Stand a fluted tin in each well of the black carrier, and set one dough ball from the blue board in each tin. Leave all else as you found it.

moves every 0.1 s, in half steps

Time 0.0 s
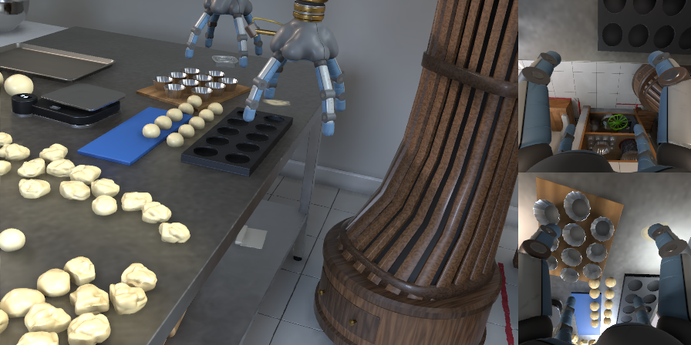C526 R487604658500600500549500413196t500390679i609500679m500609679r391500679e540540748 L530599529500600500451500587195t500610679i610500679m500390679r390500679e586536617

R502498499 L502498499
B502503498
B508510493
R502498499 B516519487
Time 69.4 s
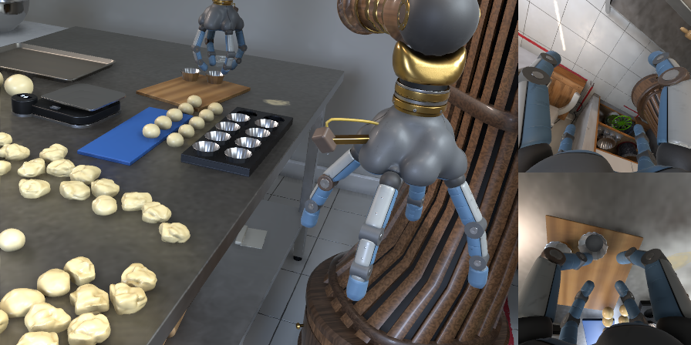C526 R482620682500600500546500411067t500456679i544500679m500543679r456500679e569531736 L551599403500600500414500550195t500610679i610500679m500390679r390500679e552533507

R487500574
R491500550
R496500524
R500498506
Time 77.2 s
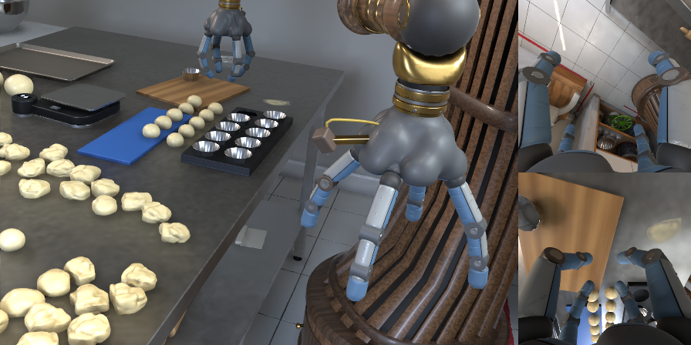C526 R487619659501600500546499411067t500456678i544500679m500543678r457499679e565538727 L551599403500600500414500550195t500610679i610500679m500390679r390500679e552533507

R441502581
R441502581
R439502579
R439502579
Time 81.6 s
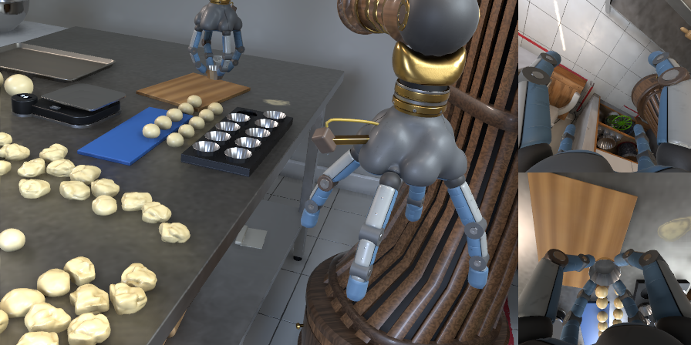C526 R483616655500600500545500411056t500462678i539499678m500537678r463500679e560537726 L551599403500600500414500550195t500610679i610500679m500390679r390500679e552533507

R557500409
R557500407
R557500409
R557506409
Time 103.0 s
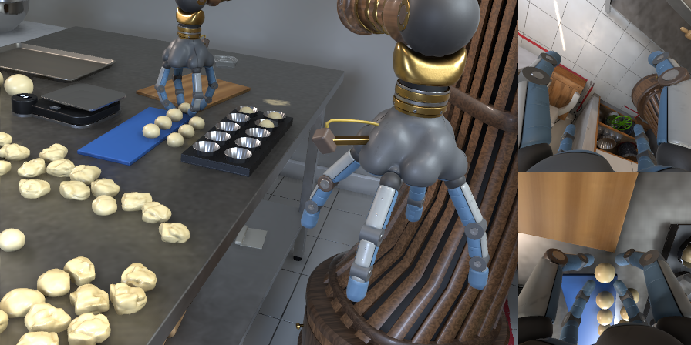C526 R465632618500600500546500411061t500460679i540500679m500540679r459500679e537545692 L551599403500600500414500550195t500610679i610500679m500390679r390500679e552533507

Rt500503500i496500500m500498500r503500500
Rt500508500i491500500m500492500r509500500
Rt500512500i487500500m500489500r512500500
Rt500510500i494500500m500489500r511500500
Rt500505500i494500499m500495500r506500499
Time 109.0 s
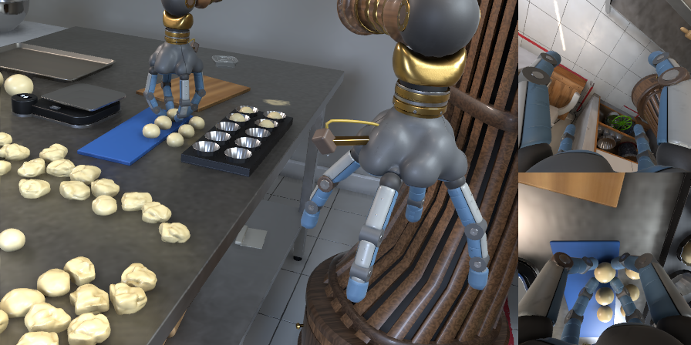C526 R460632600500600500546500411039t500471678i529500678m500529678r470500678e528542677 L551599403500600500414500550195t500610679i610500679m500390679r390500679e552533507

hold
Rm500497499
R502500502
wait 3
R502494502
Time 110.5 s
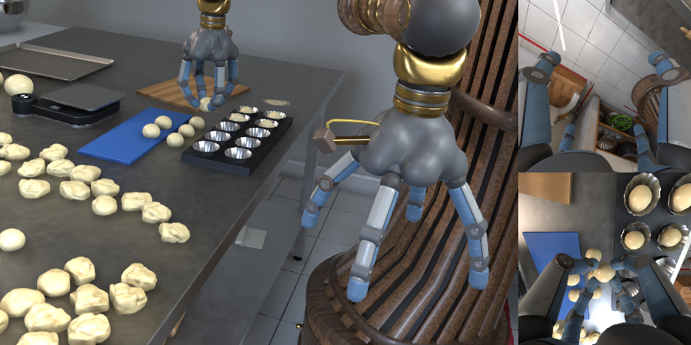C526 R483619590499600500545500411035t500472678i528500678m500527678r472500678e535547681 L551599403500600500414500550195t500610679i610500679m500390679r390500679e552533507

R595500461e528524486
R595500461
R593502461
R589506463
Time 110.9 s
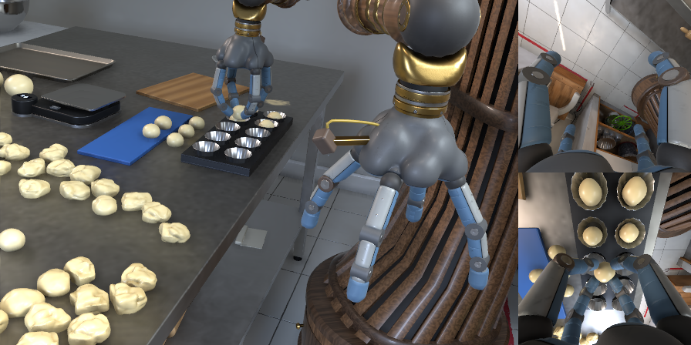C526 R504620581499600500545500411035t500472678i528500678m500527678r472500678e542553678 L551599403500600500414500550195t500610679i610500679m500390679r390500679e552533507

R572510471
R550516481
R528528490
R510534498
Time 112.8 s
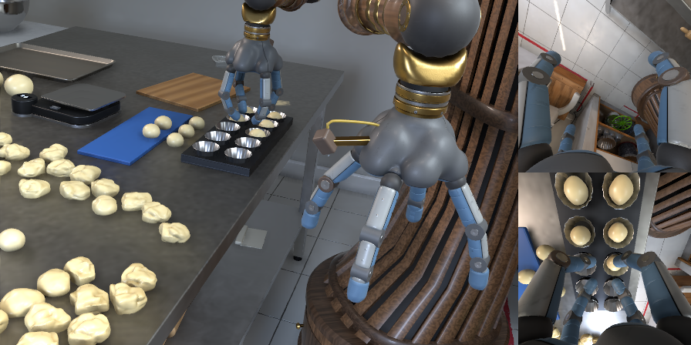C526 R505621581500600500546500411050t500465678i535500679m500534679r466500678e544555677 L551599403500600500414500550195t500610679i610500679m500390679r390500679e552533507

R421506543
R417512545
R417514543
R419512541
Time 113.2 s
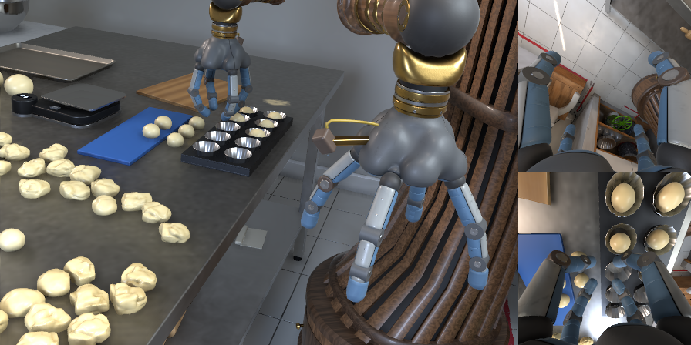C526 R486624590500600500546500411050t500465678i535500679m500535679r466500678e539550680 L551599403500600500414500550195t500610679i610500679m500390679r390500679e552533507

R425512539
R444510531
R462504521
R482502512
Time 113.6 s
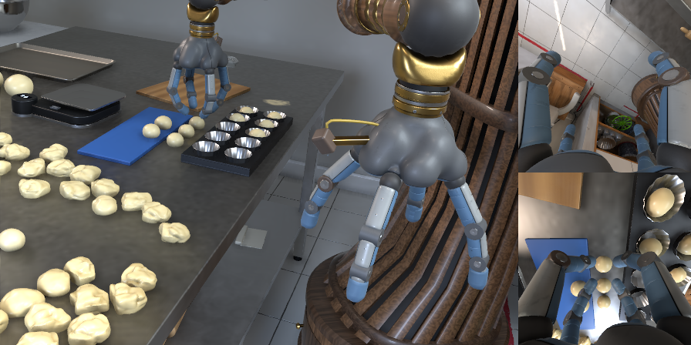C526 R474626596500600500546500411050t500465678i535500679m500534679r466500678e534547681 L551599403500600500414500550195t500610679i610500679m500390679r390500679e552533507

hold
hold
hold
R506516500
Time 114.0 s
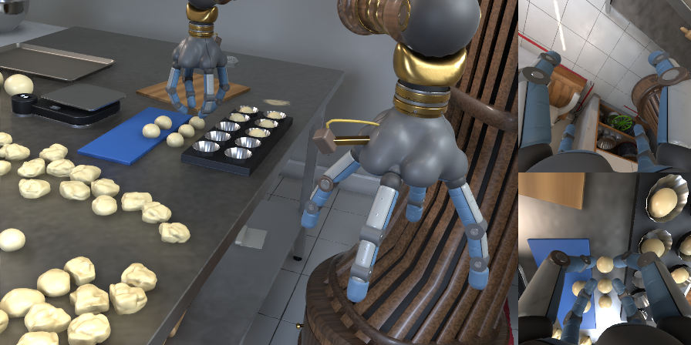C526 R474626596500600500545500411050t500465678i535500679m500534679r466500678e534547681 L551599403500600500414500550195t500610679i610500679m500390679r390500679e552533507

R508534498
R508538498
R504532500498502500500
R502518502
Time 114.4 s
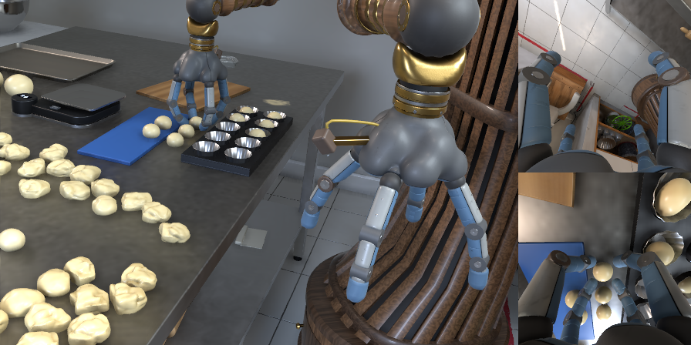C526 R475634595500600500545499411050t500465678i535500679m500535679r466500678e536549679 L551599403500600500414500550195t500610679i610500679m500390679r390500679e552533507

hold
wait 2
Rt500502500i498500500m500497500r502500500
Rt500504500i496500500m500495500r504500500
Rm500495500
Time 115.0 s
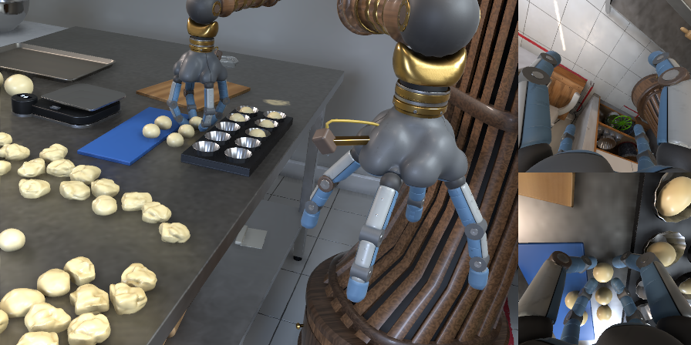C526 R475634595500600499545499411044t500468678i533500679m500531679r468500679e536549679 L551599403500600500414500550195t500610679i610500679m500390679r390500679e552533507

Rt500504500i496500500m500495500r504500500
Rt500504500i496500500m500496500r504500500
Rt500504500i496500500r504500500
Rt500501500i498500499m500497499r503500499
Rt500501500i498500499m500496499r503500499
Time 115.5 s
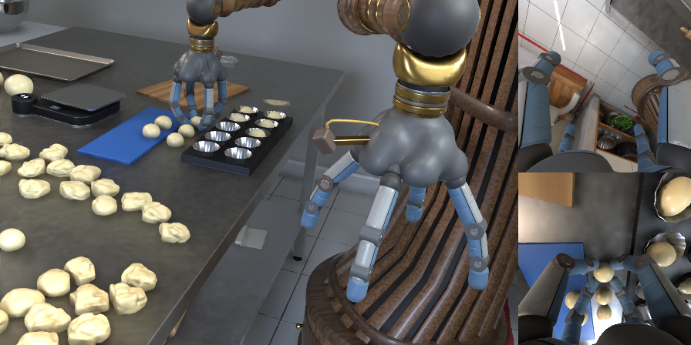C526 R475634595500600499545499411035t500472679i528500678m500526679r473500678e536549679 L551599403500600500414500550195t500610679i610500679m500390679r390500679e552533507

Rt500501499i498500499
Rm500497499
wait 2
R502494502
R502476502e488490504
R504454500e484486508
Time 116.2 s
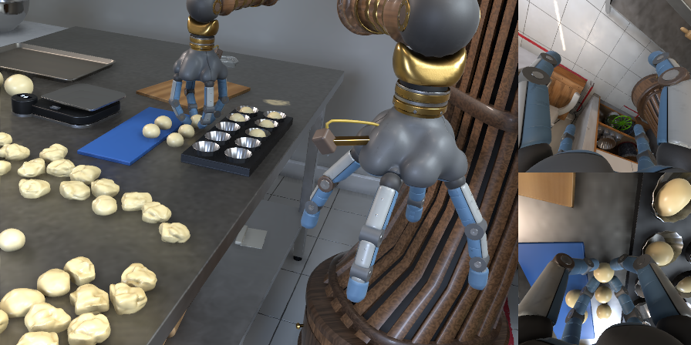C526 R475632595500600500545500411033t500472678i527500678m500525678r473500678e536548680 L551599403500600500414500550195t500610679i610500679m500390679r390500679e552533507

R520438490
R540436477
R563456463
R579482453
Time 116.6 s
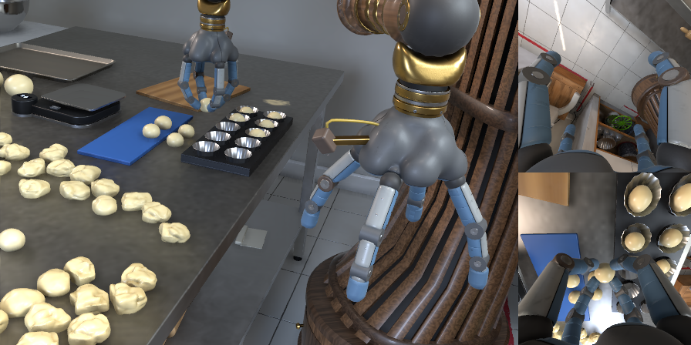C526 R483620590500600499545499411033t500472678i527500678m500525678r473500678e536548681 L551599403500600500414500550195t500610679i610500679m500390679r390500679e552533507

R573504457
R552518469
R530532484
R510536496
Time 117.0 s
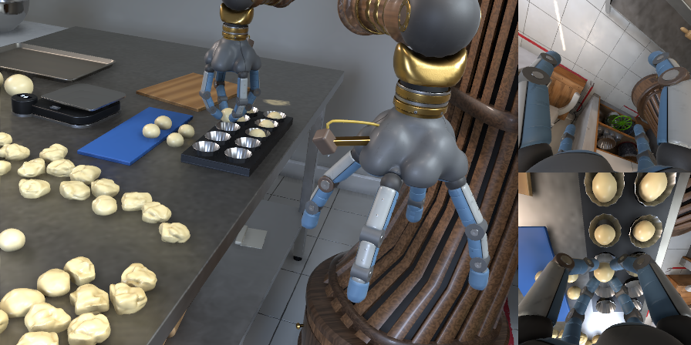C526 R495624583500600500545500411033t500472678i527500678m500524678r473500678e540552677 L551599403500600500414500550195t500610679i610500679m500390679r390500679e552533507

R502522502
hold
hold
R502500502
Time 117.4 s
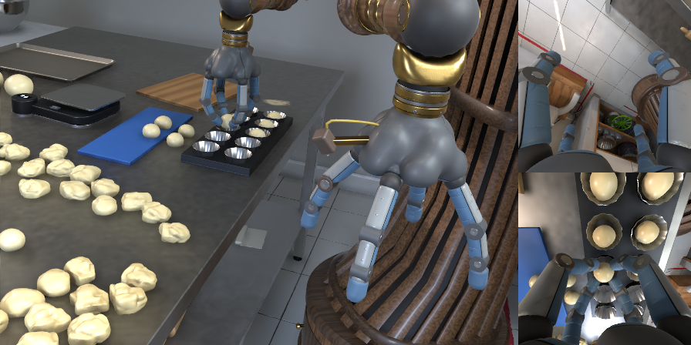C526 R495627583500600500545500411033t500472678i527500678m500524678r474500678e541553677 L551599403500600500414500550195t500610679i610500679m500390679r390500679e552533507

hold
R502498502t500499500i501500500m500502500r499500500
R500496502t500495501i505500501m500507501r495500501
R500494502t500493501i508500501m500510501r492500501
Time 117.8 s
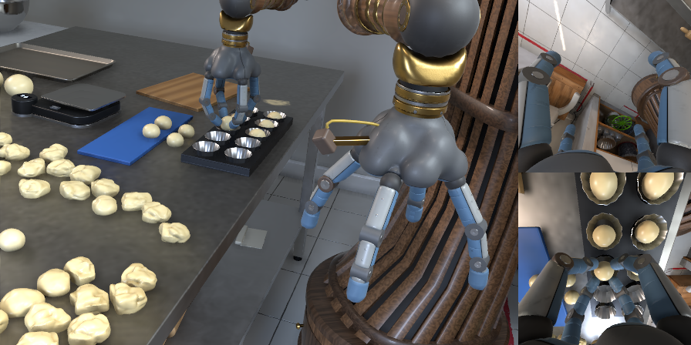C526 R495626583500600500545500411039t500469679i529500678m500528679r471500679e541553677 L551599403500600500414500550195t500610679i610500679m500390679r390500679e552533507

R500490502
R498478502
R490468502
R462478497
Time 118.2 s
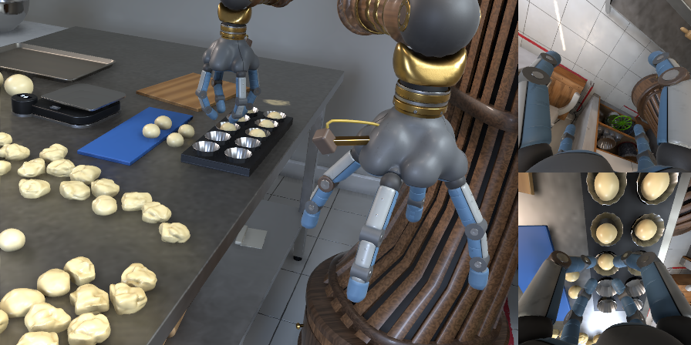C526 R492622582500600499545499411050t500465679i535500679m500534679r466500679e539552677 L551599403500600500414500550195t500610679i610500679m500390679r390500679e552533507

R434496495
R416510493e444464467
R414518493500498502500
R428516495
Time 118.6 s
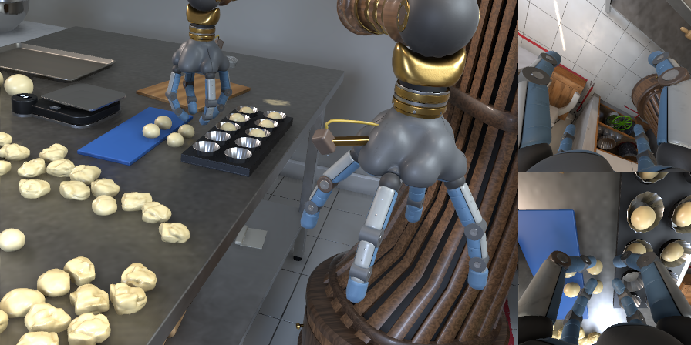C526 R474625581500600500545500411050t500465679i535500679m500534679r466500679e529545671 L551599403500600500414500550195t500610679i610500679m500390679r390500679e552533507

R452510497
R478504500
hold
hold
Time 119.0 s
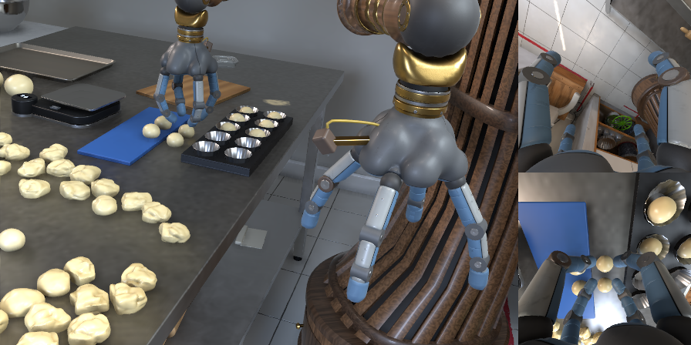C526 R470626580500600500545500411050t500465679i535500679m500534679r466500679e526543668 L551599403500600500414500550195t500610679i610500679m500390679r390500679e552533507

hold
R502518502500500500500
R504534502
R506538502
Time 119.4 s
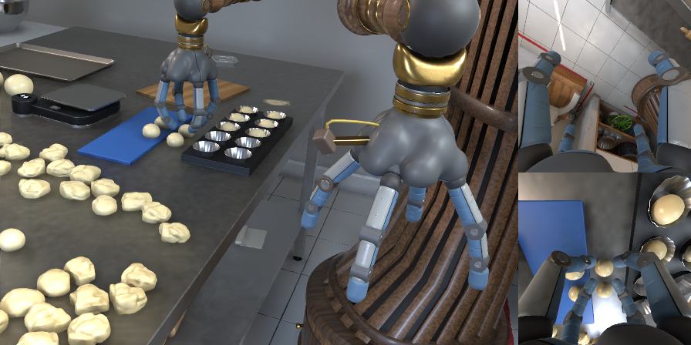C526 R470631580500600500546500411050t500465679i535500679m500534679r466500679e527544667 L551599403500600500414500550195t500610679i610500679m500390679r390500679e552533507

R504532502
R504518502
hold
hold
hold
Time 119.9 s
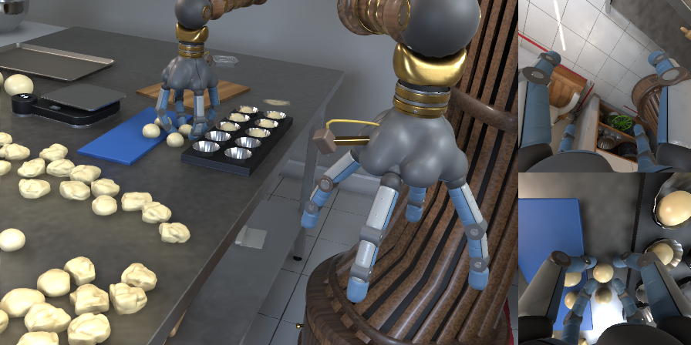C526 R470634580500600500545500411050t500465679i535500679m500534679r466500679e528545666 L551599403500600500414500550195t500610679i610500679m500390679r390500679e552533507

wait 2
Rt500505500i495500500m500494500r506500500
hold
Rt500505500i495500500m500494500r506500500
Ri498500500m500498500r502500500
Rt500502499i497500499m500496498r504500498
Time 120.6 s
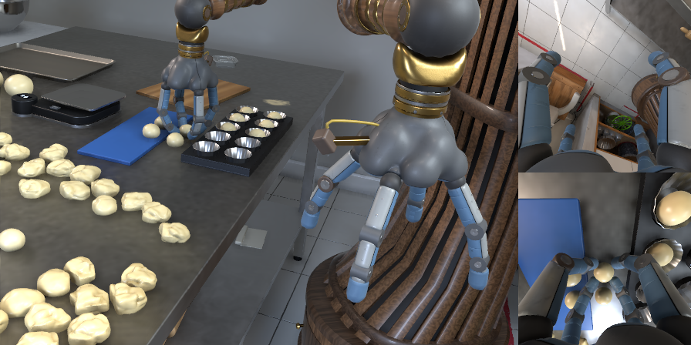C526 R470634580500600500545500411036t500471679i529500679m500527678r472500679e528545666 L551599403500600500414500550195t500610679i610500679m500390679r390500679e552533507

Rt500502499i497500499r504500498
Rt500502499
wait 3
R502488502
R502468502
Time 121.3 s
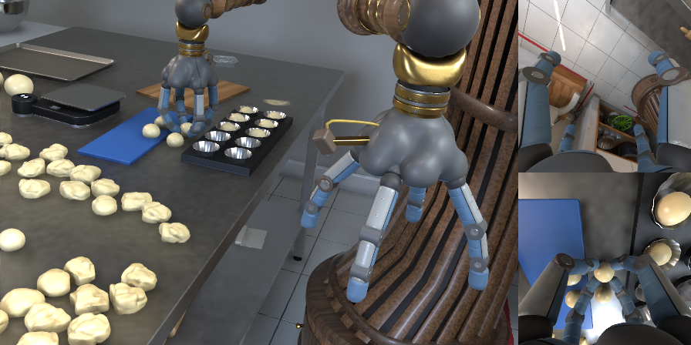C526 R470632580500600500545500411035t500472678i528500678m500526678r474500678e528545666 L551599403500600500414500550195t500610679i610500679m500390679r390500679e552533507

R512448496
R530440486
R552448473e498498498
R573464463e504506490
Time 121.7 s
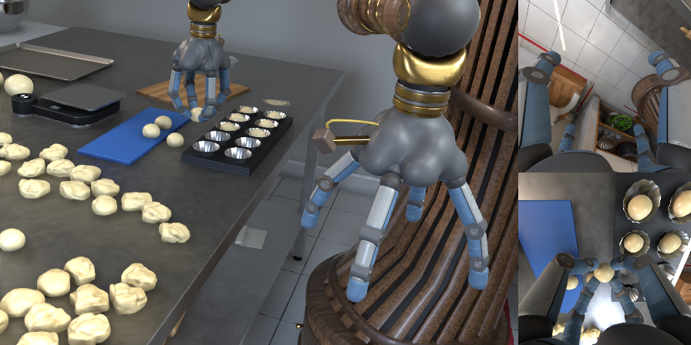C526 R478621575499600500545500411034t500472678i527500678m500526678r474500678e528545668 L551599403500600500414500550195t500610679i610500679m500390679r390500679e552533507

R583480457e512514482
R587492455e516518476
R585498457
R583504457
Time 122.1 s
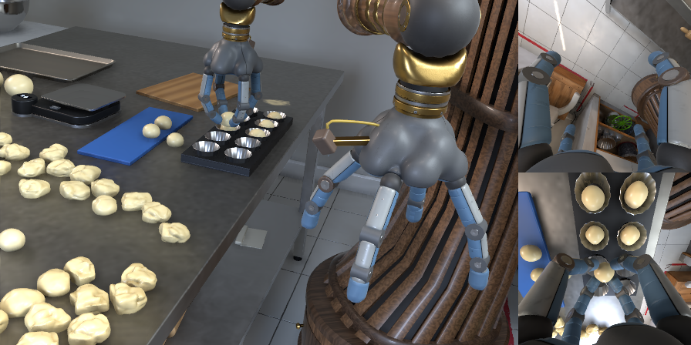C526 R497620565499600500545500411034t500472678i527500678m500526678r474500678e532549664 L551599403500600500414500550195t500610679i610500679m500390679r390500679e552533507

R571510463
R554516473
R534522486
R516530496
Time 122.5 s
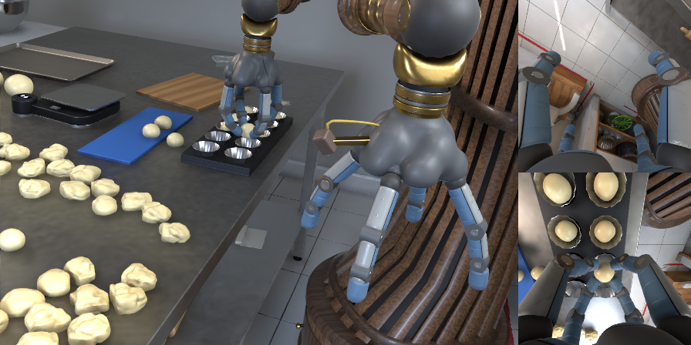C526 R507624560500600500545500411034t500472678i527500678m500526678r474500678e536552660 L551599403500600500414500550195t500610679i610500679m500390679r390500679e552533507

R504526502
R500512502
hold
Rm500499500
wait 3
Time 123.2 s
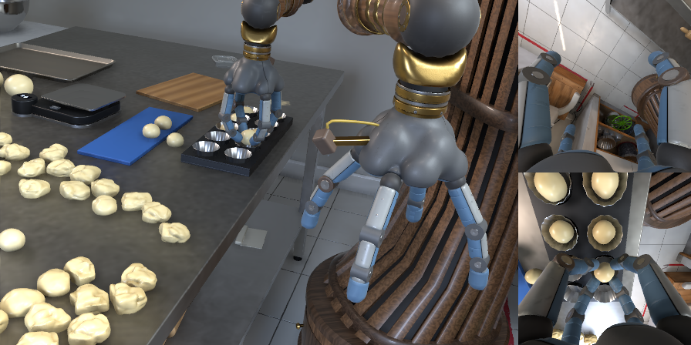C526 R507627560500600500545500411034t500472678i527500678m500526678r474500678e538553660 L551599403500600500414500550195t500610679i610500679m500390679r390500679e552533507

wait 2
R500496504t500499500i501500500m500501500r499500500
Rt500494501i506500501m500506501r494500501
R502494502t500489501i511500501m500512501r488500501
R502490502t500489501i512500501m500513501r487500501
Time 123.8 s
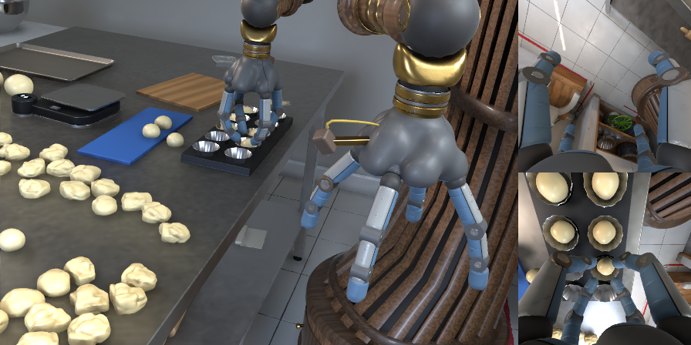C526 R507626560500600500545500411050t500464679i535500679m500533679r466500679e537553660 L551599403500600500414500550195t500610679i610500679m500390679r390500679e552533507

R500476502i508500500
R494462506t500497500m500505500
R472468518
R448480529
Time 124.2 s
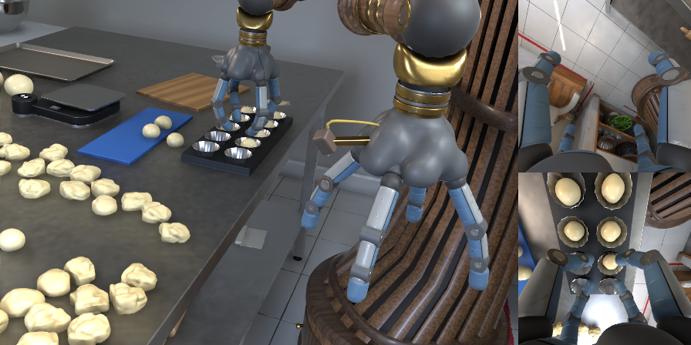C526 R503620562499600500545500411061t500460679i540500679m500540679r460500679e535551661 L551599403500600500414500550195t500610679i610500679m500390679r390500679e552533507

R425492539e468474516
R411500545
R409506547
R411506547
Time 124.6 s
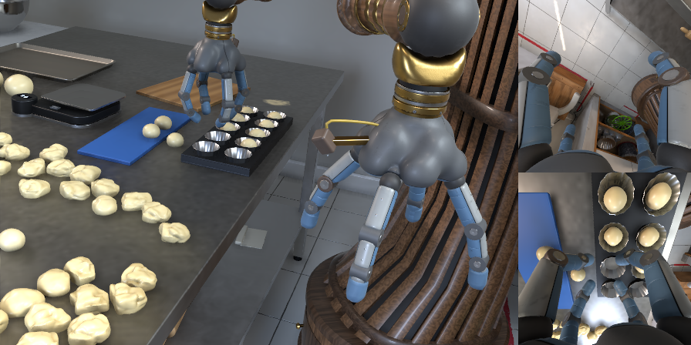C526 R483620571500600500545500411061t500460679i540500679m500540679r460500679e529546665 L551599403500600500414500550195t500610679i610500679m500390679r390500679e552533507

R411506547
R409508547
R411508547
R417506543
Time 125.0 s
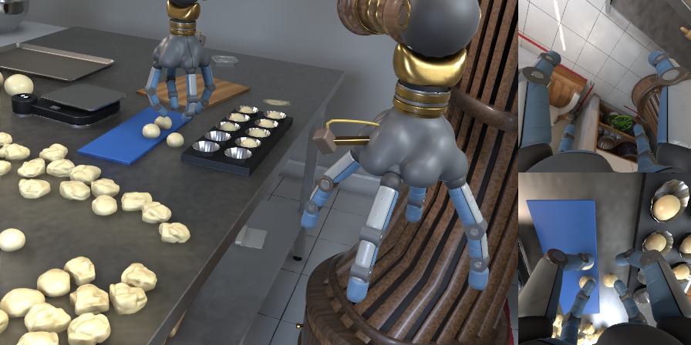C526 R463622581501600500545500411061t500460679i540500679m500540679r460500679e523541666 L551599403500600500414500550195t500610679i610500679m500390679r390500679e552533507

R438504533
R458502523
R480500514e486486494
hold
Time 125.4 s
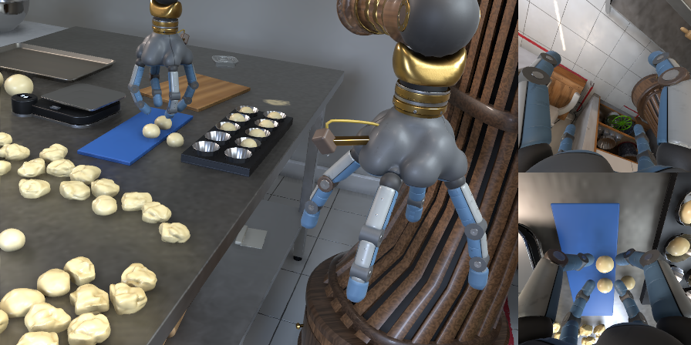C526 R455623585500600500546500411061t500460679i540500679m500540679r460500679e520537666 L551599403500600500414500550195t500610679i610500679m500390679r390500679e552533507

hold
R502498502
R500502502t500504500i497500500m500497500r504500500
R502520502t500509500i492500500m500492500r509500500
